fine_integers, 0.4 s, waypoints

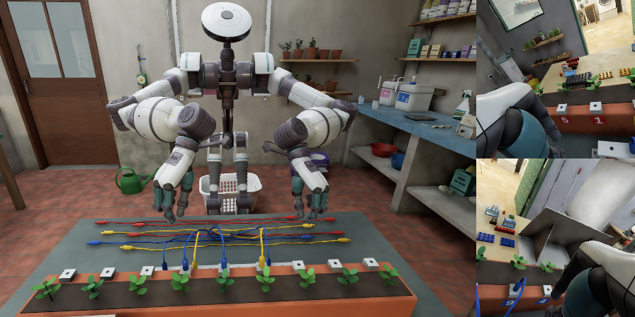R 924 -148 226, 8 -5 -100, 84 -53 10, 3, tips 22 41 153, 24 75 155, 9 55 93. L 876 216 173, 15 -7 -99, -84 -53 -9, 2, tips 21 -42 153, 24 -75 155, 9 -54 93. Base. Camera 1457 -15 602, -92 5 -39, 5 100 0
92404,-14850,22629,26713,14798,697,320,2157,4133,15312,2362,7513,15546,861,5473,9291,87584,21611,17320,-27290,15166,-2616,213,2121,-4192,15318,2382,-7467,15523,865,-5424,9311,0,0,0

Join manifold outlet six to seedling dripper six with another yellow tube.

85973,-24436,19063,22830,14963,-3685,324,2155,4145,15312,2349,7495,15469,862,5475,9249,84099,28903,17748,-23270,15801,1877,219,2120,-4204,15318,2351,-7494,15537,866,-5425,9259,3,9,1
